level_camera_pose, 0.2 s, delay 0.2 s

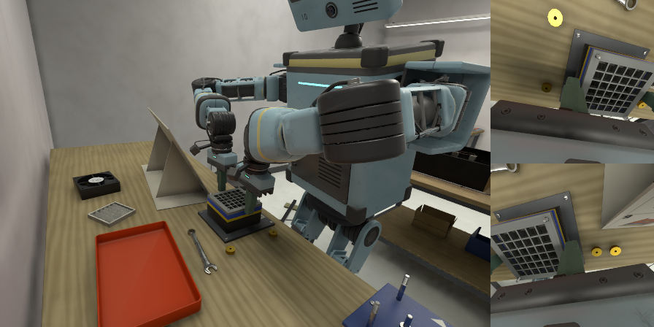R -48 352 729, 5 100 -5, -58 7 81, 0. L 40 352 604, -4 100 6, -58 -7 81, 0. Base. Camera 432, 3 34 94, 100 -8 0
R488588432505600495442507581000 L510588401496600506442493581000 B500500500

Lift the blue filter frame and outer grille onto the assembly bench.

R489591431505600495442507581000 L509591402496600506442493581000
